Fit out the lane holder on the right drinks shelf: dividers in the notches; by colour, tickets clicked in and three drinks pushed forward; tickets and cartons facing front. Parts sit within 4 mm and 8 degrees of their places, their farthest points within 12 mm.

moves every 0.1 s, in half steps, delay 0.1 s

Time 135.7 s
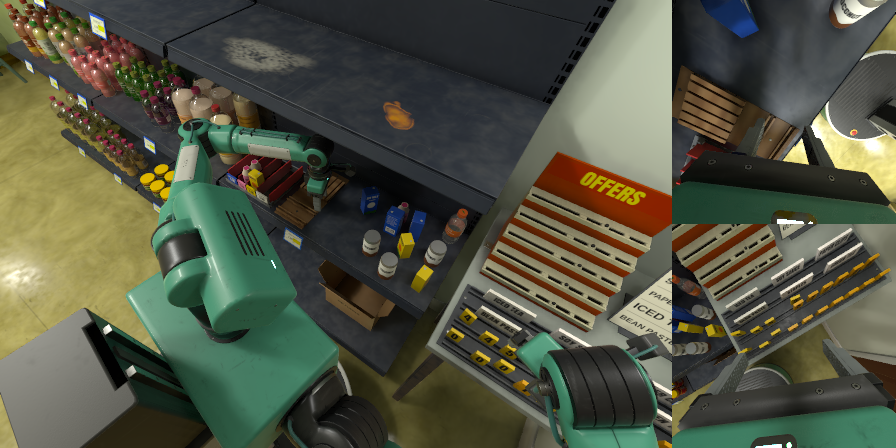C554 R587640278535591523555500416110e583643191 L500704415500600499480499402056e409658443

L608498434500480500500
L610498436500480498500e634502490
L612498438500482498500e629496482
L614498442500482498500
L613500446500480498500
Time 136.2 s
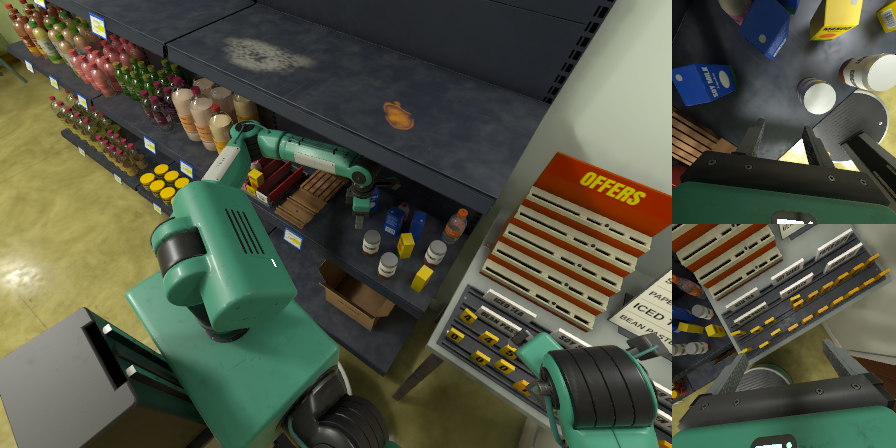C554 R587640278535591523555500416110e583643191 L528704400499600499496499400056e445659440

L614498452500480498500
L610498458500482498500
L595498468502486498500
L576498478502488498500
L549496487500492498500e543492473
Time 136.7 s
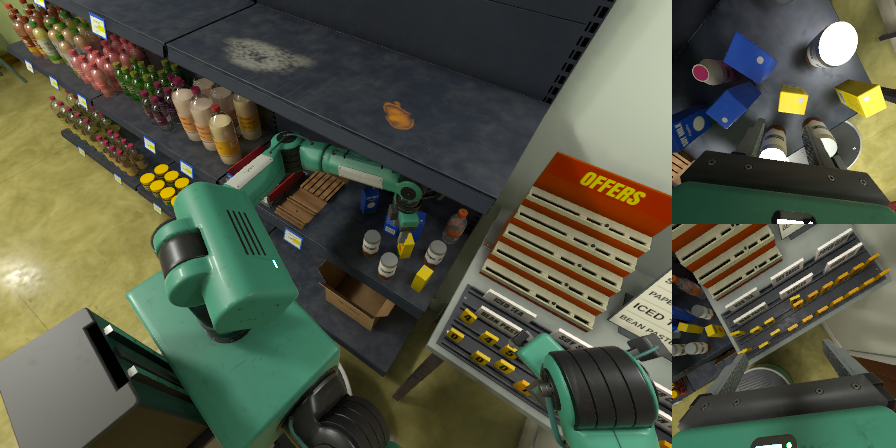C554 R587640278535591523555500416110e583643191 L556704390499600499511499401056e472659428

L524496495
L508498501
L500500500500500500500
hold
hold
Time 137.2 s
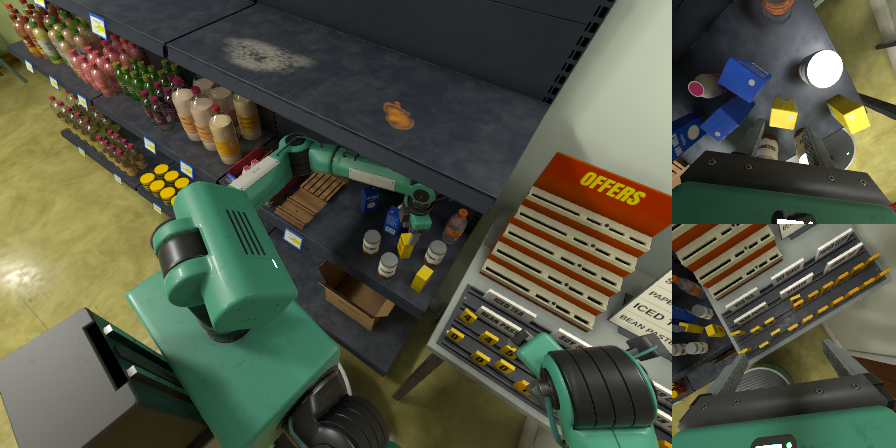C554 R587640278535591523555500416110e583643191 L559704389500600499513499401056e475658427

hold
hold
L496498502
L494498503
hold
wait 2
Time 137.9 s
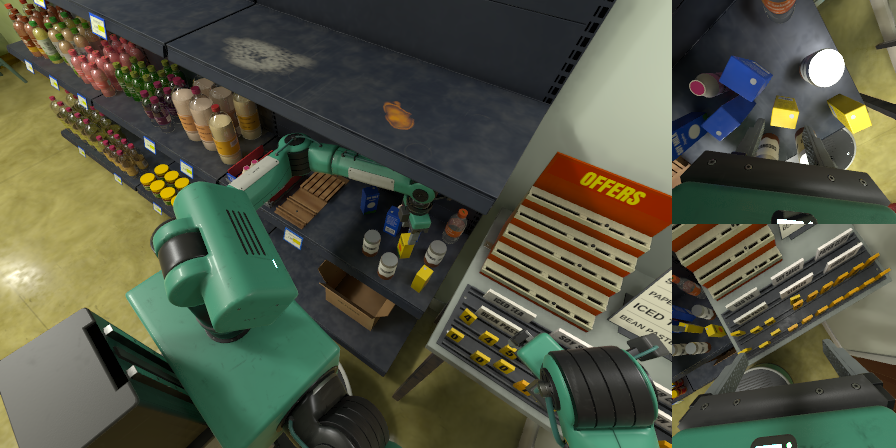C554 R587640278535591523555500416110e583643191 L559704390500600499513499401056e475658427

L500506500
L502514500
L502526500
L500534500
L498528500
L496518500
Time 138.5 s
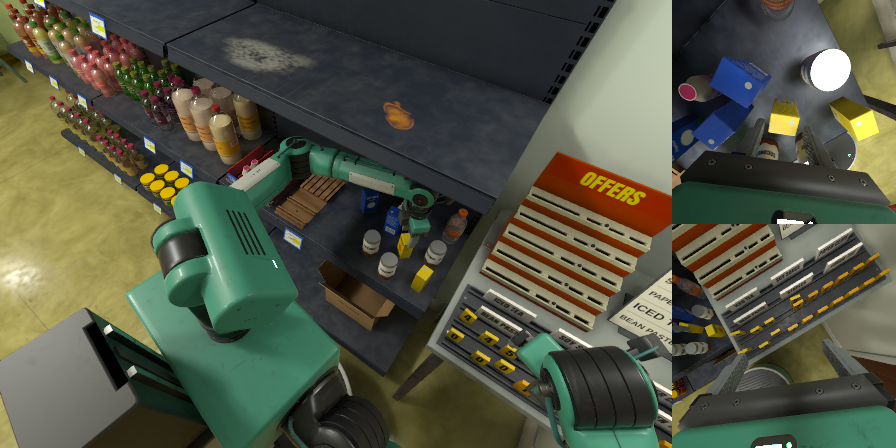C554 R587640278535591523555500416110e583643191 L559711390499600499513499401056e475662426

hold
L498500500
L500498500500500498483
L498498500
hold
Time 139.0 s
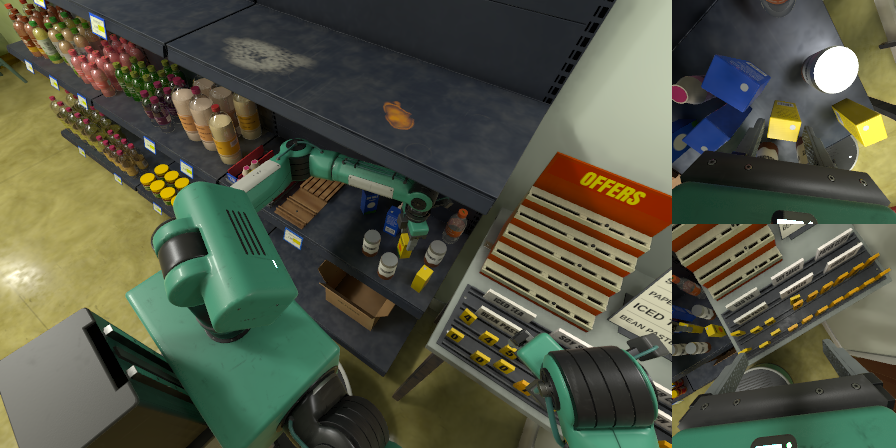C554 R587640278535591523555500416110e583643191 L559712390500600499513499401044e474662427

hold
hold
L498498500500500500495
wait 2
L498488500
L498476500
L494454501
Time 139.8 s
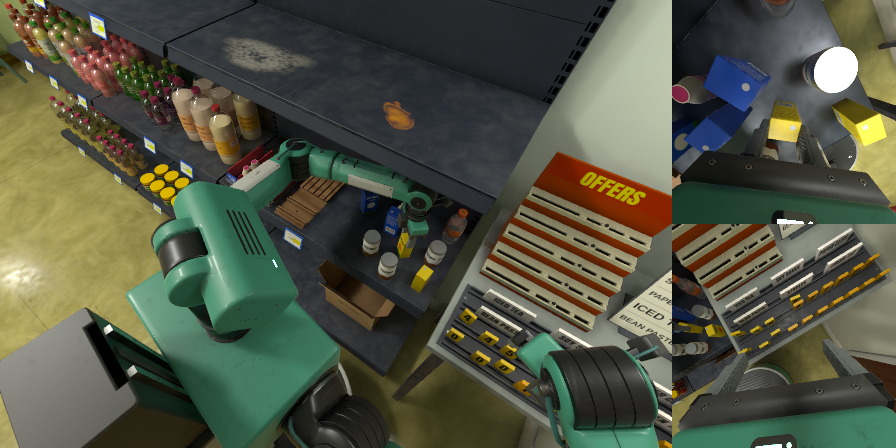C554 R587640278535591523555500416110e583643191 L559710390500600499513499401042e474661427

L488434505500498500500
L473418515500494500500e483454514
L455412527500492500500
L432420541500488500500
L413436551500484500500
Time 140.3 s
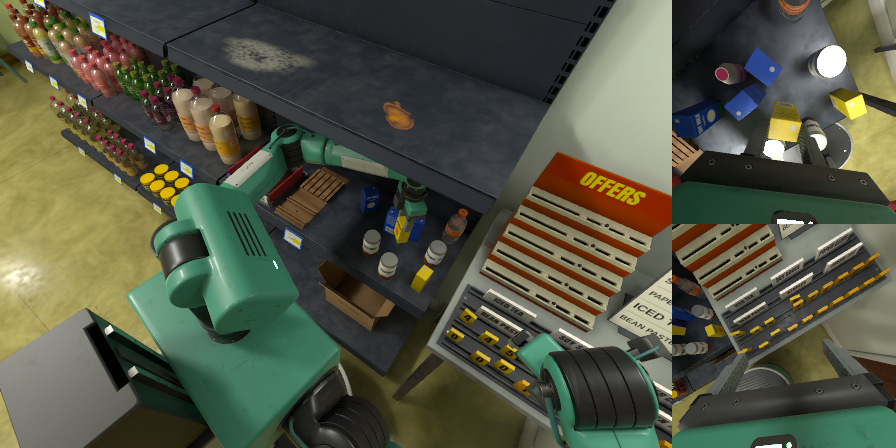C554 R587640278535591523555500416110e583643191 L548689397500600499520499402042e466651432

L399458557500482500500e404484544
L392478560500480500500e390470542
L390492558500480502500e383476537
L388498558498480502500e382492529
L388500558498480502500e384502520
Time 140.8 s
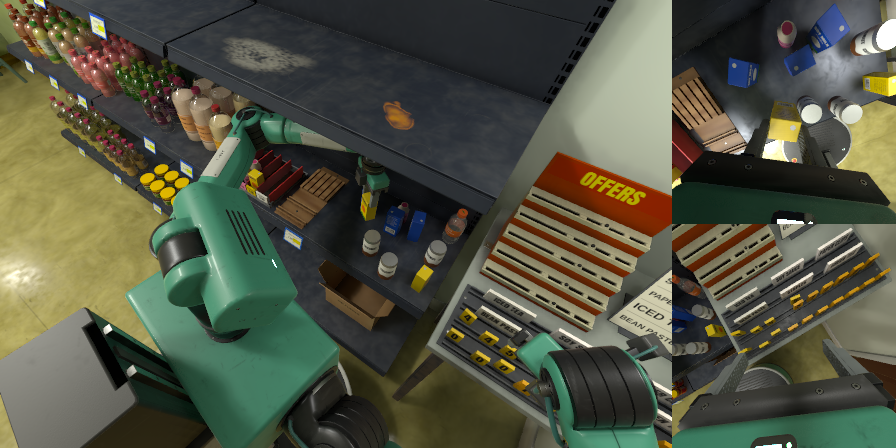C554 R587640278535591523555500416110e583643191 L519685412500600499538499407042e437646442

L388500558500480500500
L390500558500480500500
L390498560500480500500
L390500560500480502500
L390500560500480502500e383506482
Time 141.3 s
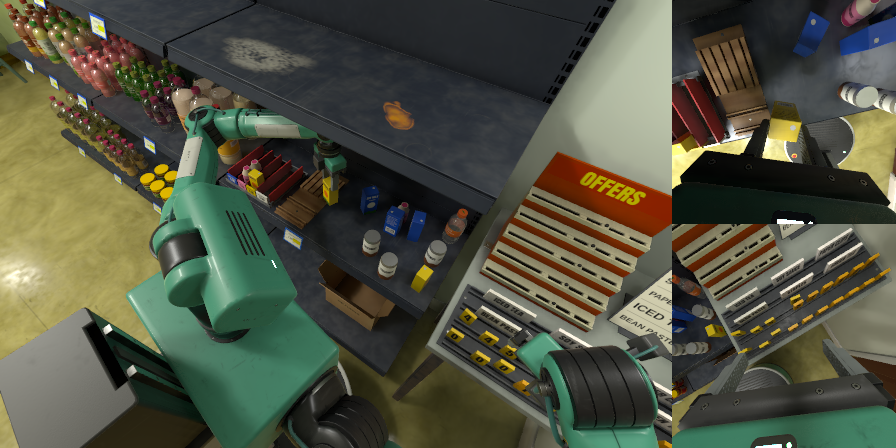C554 R587640278535591523555500416110e583643191 L493685426501600499553499415042e403649443

L392500562500480500500e385502474
L394498564500480500500e394504469
L397498567500482502500e400504464
L399498569500480502500
L401498571500480500500
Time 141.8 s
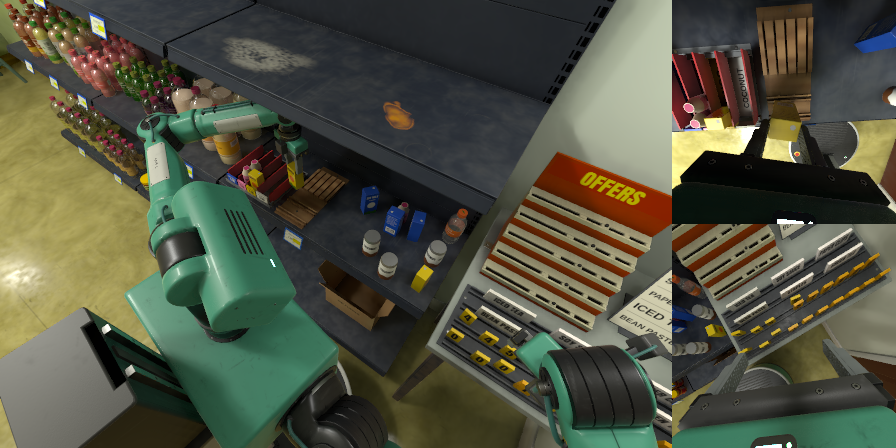C554 R587640278535591523555500416110e583643191 L464685444500600499567499426042e375650434

L401498573500480500500
L407500574500482500500
L417498573502482502500
L434498561502486502500
L451500547500488500500
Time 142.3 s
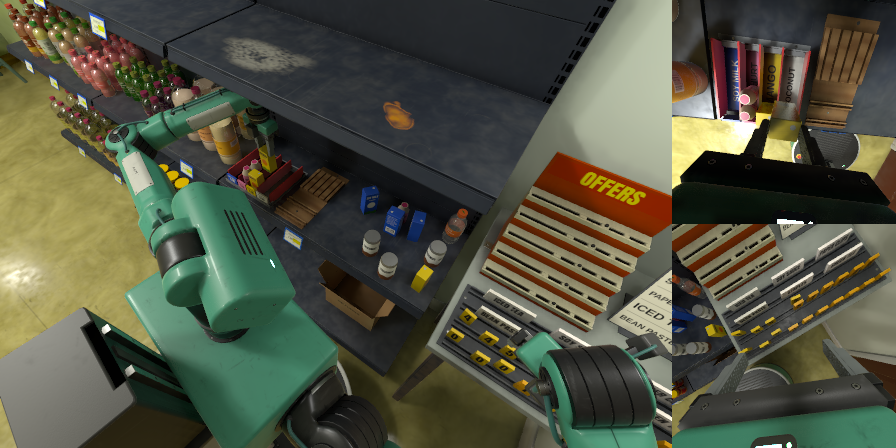C554 R587640278535591523555500416110e583643191 L440685464500600499579499439042e360652425

L469508529
L485518514
L494534503502498500500
L498544498
L500538498500500500500
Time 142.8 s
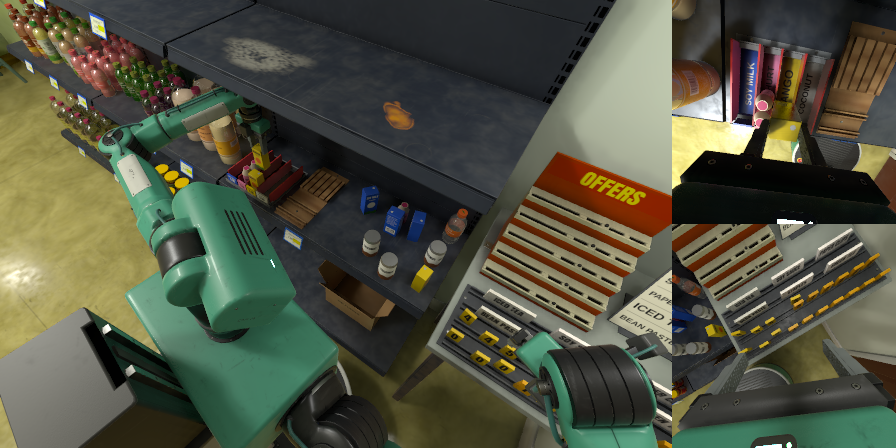C554 R587640278535591523555500416110e583643191 L436693467501600499581499442042e357652422

L502522498
L502508498
L500500498
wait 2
L500498498
hold
L502498496
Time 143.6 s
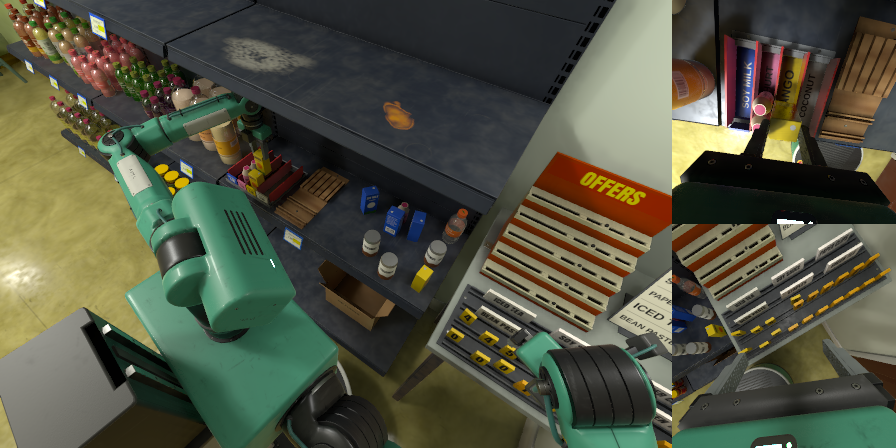C554 R587640278535591523555500416110e583643191 L437696467501600499581499441042e357653422

hold
hold
hold
L500504496
L497512494
L495518492
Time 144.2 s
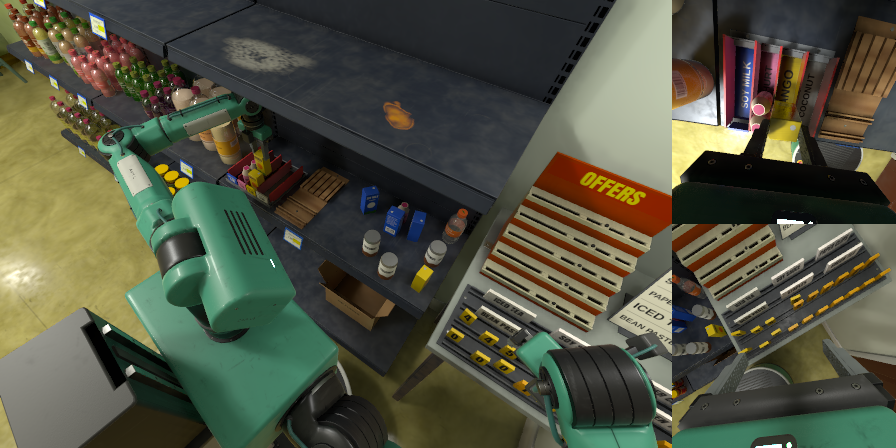C554 R587640278535591523555500416110e583643191 L437697466501600499581499441042e356653422

L495524494
L495534494
L495544492500500498500
L495546492
L496538496
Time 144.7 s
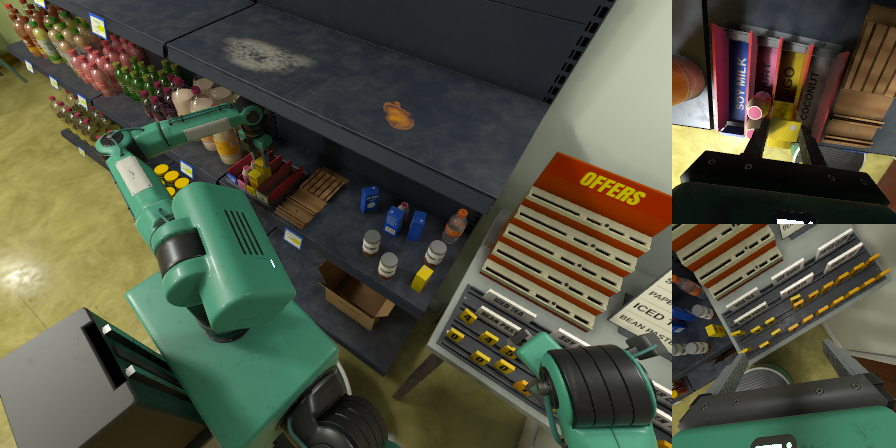C554 R587640278535591523555500416110e583643191 L436708465501600499581498441042e354653420

L498524498
L500512498
L500504498
hold
hold
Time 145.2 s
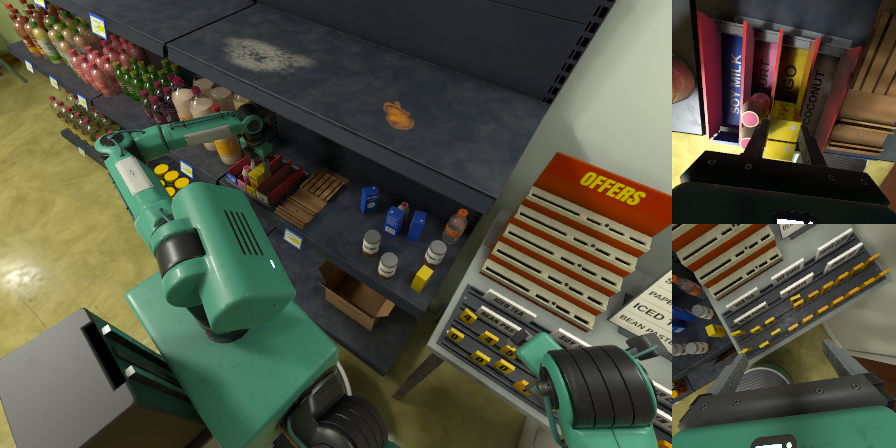C554 R587640278535591523555500416110e583643191 L436711465501600499581499441042e354654420

L500502498500500500510
L500502498500500500504
L500496498
L498482498
L500470498
L502462496
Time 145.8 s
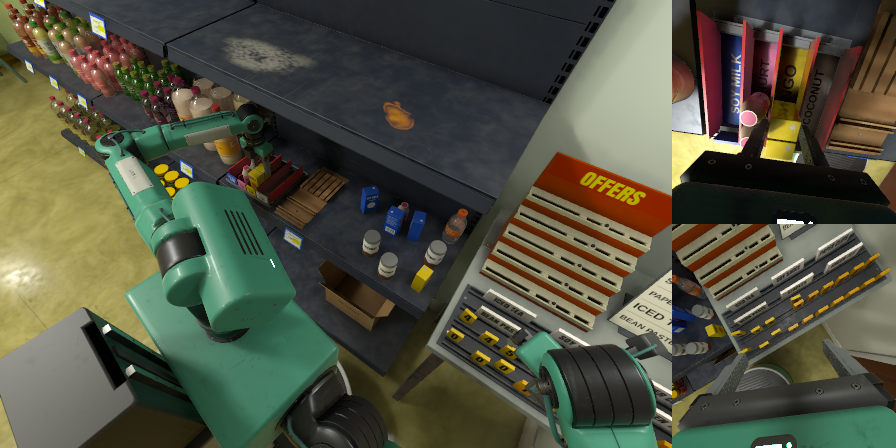C554 R587640278535591523555500416110e583643191 L436709465501600499581499441046e354654420

L511466489500504500510
L526482477500510500500
L548494461500518500500
L569498444500524500500
L585498431500530500500e552502539
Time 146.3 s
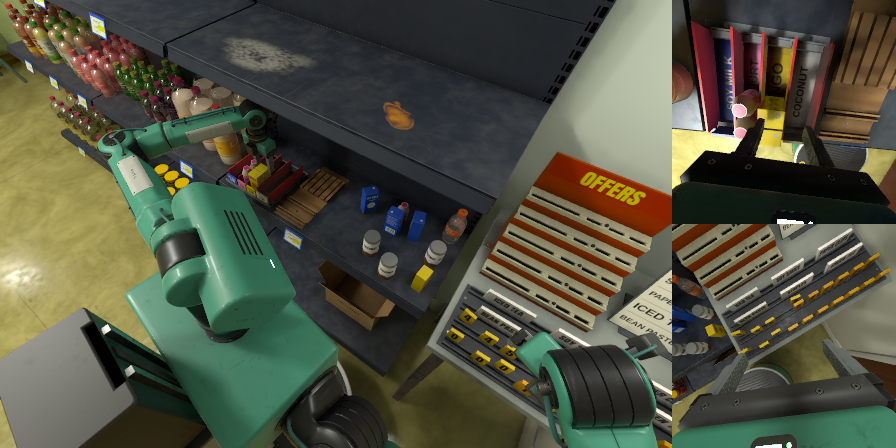C554 R587640278535591522555500416110e583643191 L446705457501600499573498432056e359654424

L594498422500536500500e565500543
L600498417500538500500
L600498417500536500500
L600498417500536500500
L600498417500536500500e603506541
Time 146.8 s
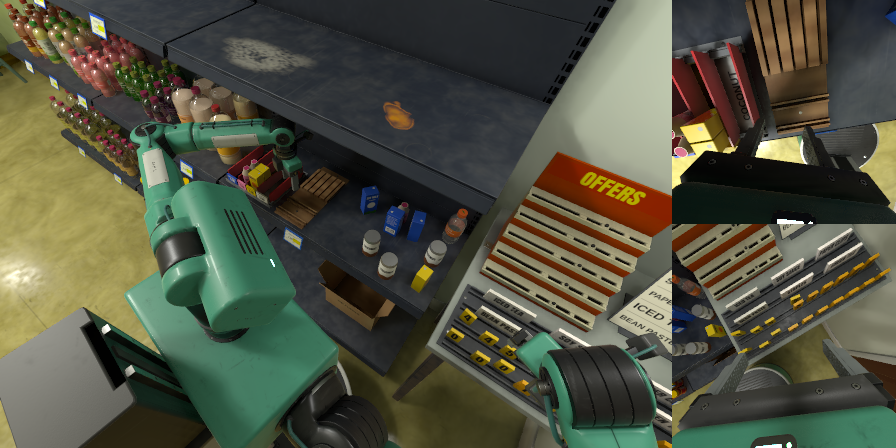C554 R587640278535591522555500416110e583643191 L473705435500600499546499411056e381656436

L600498417500536498500e614500536
L600498417500536498500
L600498419498536500500
L600496419500536500500
L598500417500538498500
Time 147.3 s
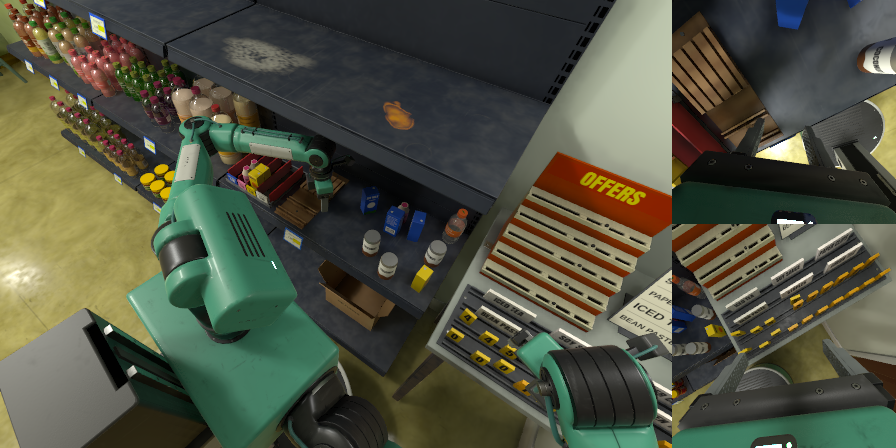C554 R587640278535591522555500416110e584643191 L498704416499600498517499401056e414657444

L598498417500538498500e632500494
L600498419500536500500e633494486
L600498419500536500500
L600500419500536498500
L598496419500536498500
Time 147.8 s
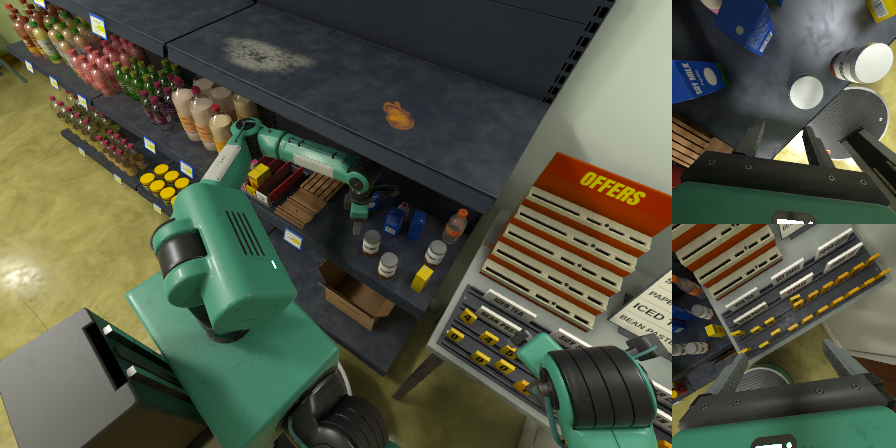C554 R587640278535591523555500416110e583643191 L528705392499600499479499402056e450657439

L598498419500536498500
L598498419500536498500e614498442
L598498419500536498500e610492434
L596498421500536498500e603490429
L587500430500532498500
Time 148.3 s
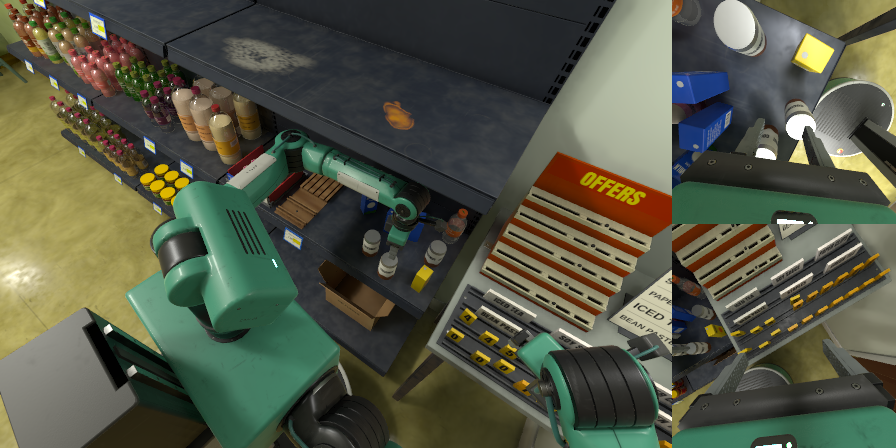C554 R587640278535591523555500416110e583643191 L556704370499600499447498415056e480655423

L570498442500526498500
L550496460500518498500
L530496477500512498500
L513498491
hold
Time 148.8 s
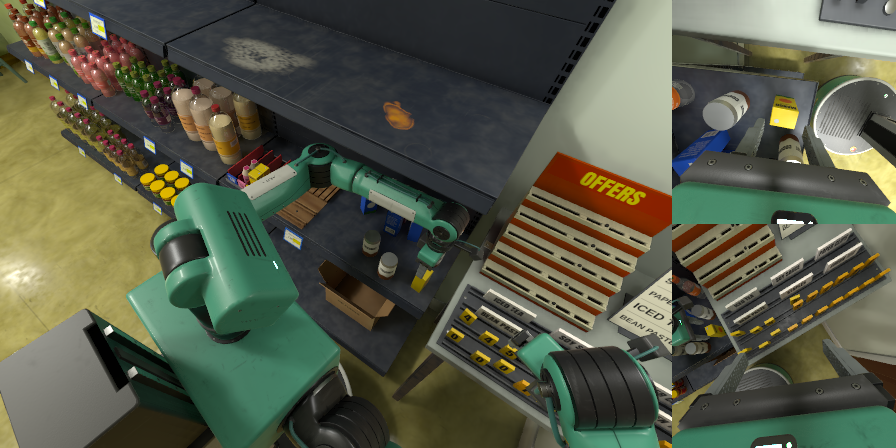C554 R587640278535591523555500416110e583643191 L568704360499600499435499424056e492655412

L498498500500500498500
hold
hold
hold
L496498502
L494498503
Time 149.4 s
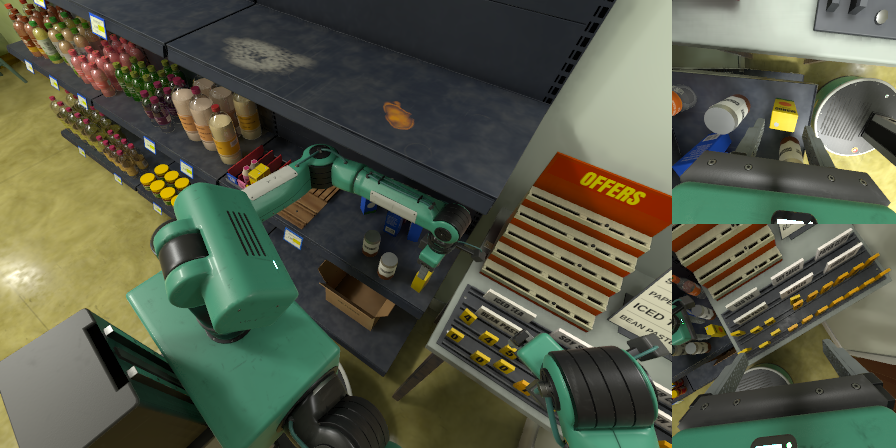C554 R587640278535591523555500416110e583643191 L569704360500600499434499424056e492655412

hold
hold
hold
L498504500500502500500
L498512500
L498526500500502500500
